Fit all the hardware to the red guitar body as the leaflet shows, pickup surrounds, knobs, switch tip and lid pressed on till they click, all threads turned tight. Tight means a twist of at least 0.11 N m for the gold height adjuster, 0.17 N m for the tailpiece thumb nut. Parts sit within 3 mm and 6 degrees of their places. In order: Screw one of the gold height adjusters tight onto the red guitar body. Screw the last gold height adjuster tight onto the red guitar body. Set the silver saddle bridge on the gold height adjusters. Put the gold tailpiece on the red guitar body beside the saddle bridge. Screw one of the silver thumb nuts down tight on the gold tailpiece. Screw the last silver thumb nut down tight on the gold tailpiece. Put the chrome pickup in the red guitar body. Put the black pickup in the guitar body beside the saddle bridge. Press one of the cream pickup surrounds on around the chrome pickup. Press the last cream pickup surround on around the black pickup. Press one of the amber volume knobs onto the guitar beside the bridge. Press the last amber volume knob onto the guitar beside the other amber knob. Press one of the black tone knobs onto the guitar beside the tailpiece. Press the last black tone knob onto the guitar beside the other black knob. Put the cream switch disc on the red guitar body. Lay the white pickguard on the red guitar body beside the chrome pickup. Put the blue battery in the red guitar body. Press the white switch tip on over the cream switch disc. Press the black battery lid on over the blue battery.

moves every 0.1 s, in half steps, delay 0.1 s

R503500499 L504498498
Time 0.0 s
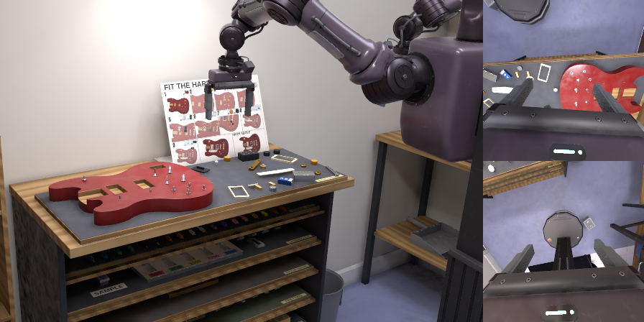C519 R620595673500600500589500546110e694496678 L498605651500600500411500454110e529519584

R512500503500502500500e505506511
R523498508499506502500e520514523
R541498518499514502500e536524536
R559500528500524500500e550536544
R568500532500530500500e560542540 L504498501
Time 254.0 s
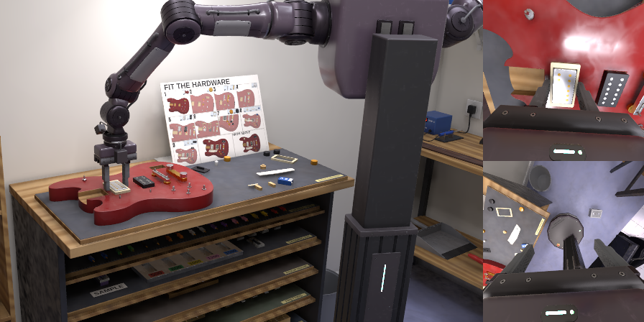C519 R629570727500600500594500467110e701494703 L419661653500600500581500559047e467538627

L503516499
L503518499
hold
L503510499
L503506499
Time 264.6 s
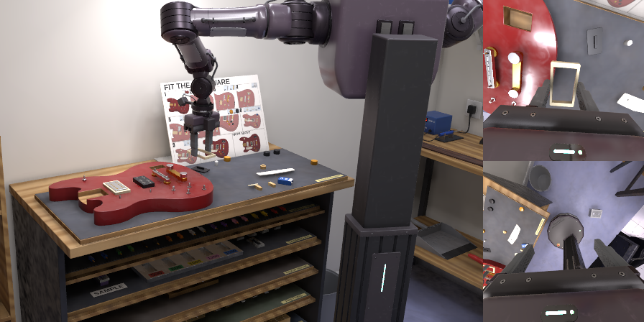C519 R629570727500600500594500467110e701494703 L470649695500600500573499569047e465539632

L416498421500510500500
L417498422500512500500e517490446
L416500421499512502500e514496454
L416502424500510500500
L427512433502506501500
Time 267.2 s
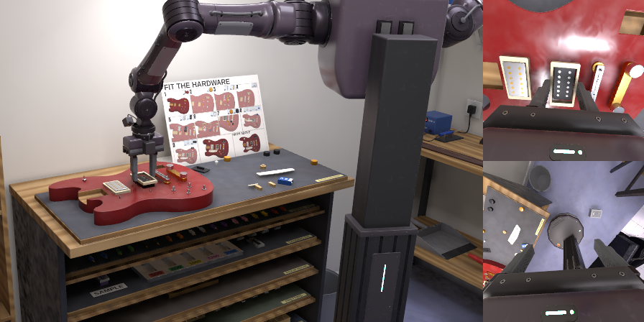C519 R629570727500600500594500467110e701494703 L437659665500600500581500559047e468537622

L501510498
L501508498
L503506499
L503504499
hold
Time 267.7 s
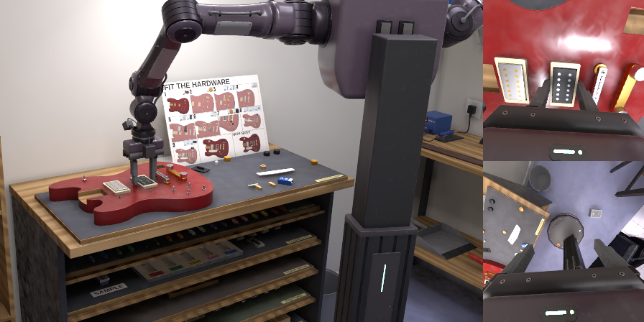C519 R629570727500600500594500467110e701494703 L437661665500600500581500559047e468537624

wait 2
L503504499
L503508499
L503512499
L503516499
hold
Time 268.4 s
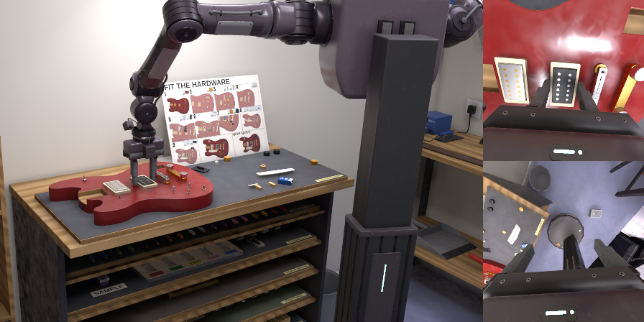C519 R630570727499600500594500467110e701494703 L437661665499600500581501559047e467537625

hold
L503510499
L503506499
L503500499
L503496499
hold
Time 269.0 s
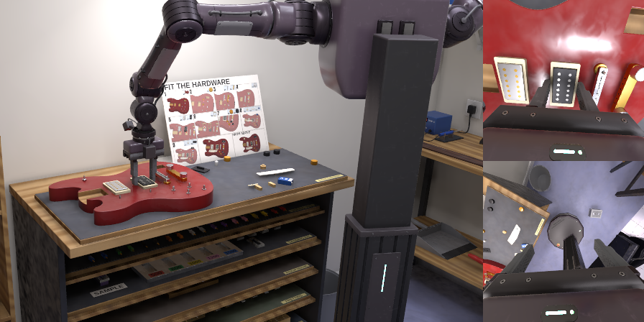C519 R629570727500600500594500467110e701494703 L437662665500600500581500559047e468537624

hold
hold
L503496499500500500510
L503496499500500500508
hold
hold
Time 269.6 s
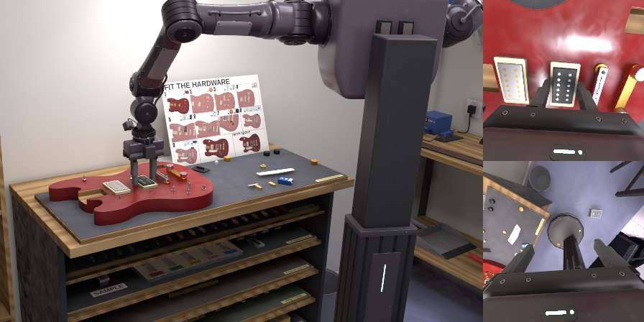C519 R629570727500600500594500467110e701494703 L437662665500600500581500559047e468537624

hold
L502496497
hold
hold
hold
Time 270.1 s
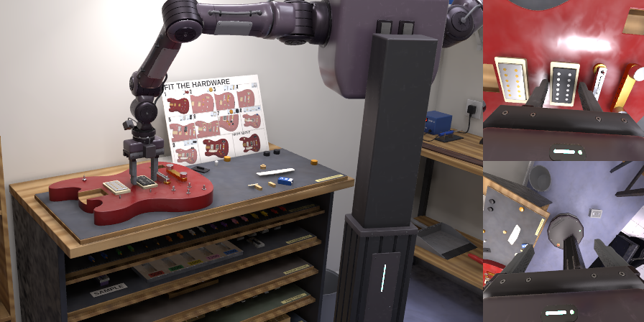C519 R629570727500600500594500467110e701494703 L437661665500600500581500559055e468537624

hold
hold
L504498498
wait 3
L502480497
L507460500500500500483
L531450519e511496473
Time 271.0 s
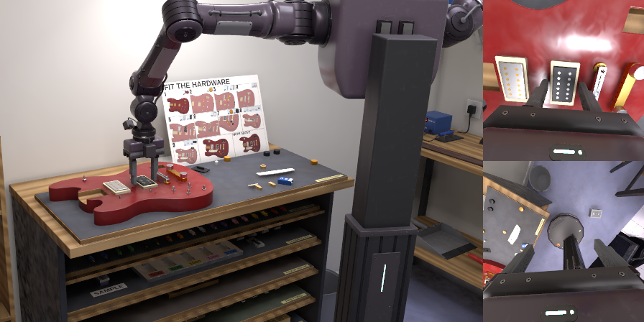C519 R629570727500600500594500467110e701494703 L437658665500600500581500559055e469536621

L561454539e510500475
L584470554
L600490563500502500500
L605500566
L604500568
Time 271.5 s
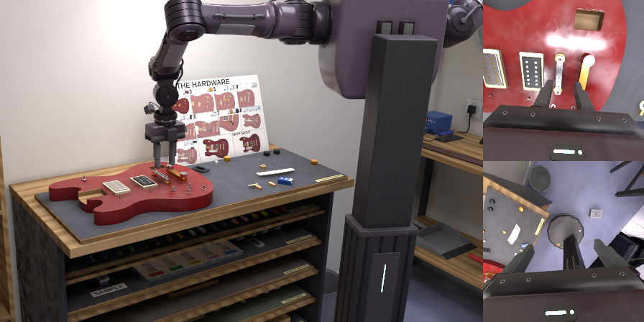C519 R629570727500600500594500467110e701494703 L457651678499600500581501558038e469537622

L604498568
L605498566501502498500
L605498566
L605498566
L605498566e495522610
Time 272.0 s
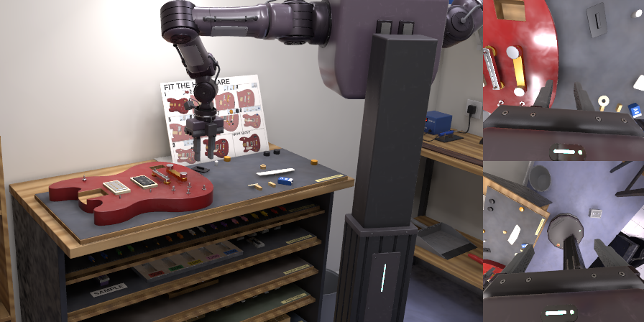C519 R629570727500600500594500467110e701494703 L485651698500600500582500558038e464542641

L605498566500502500500
L604496568
L605500566
L604498568
L603498565500502500500
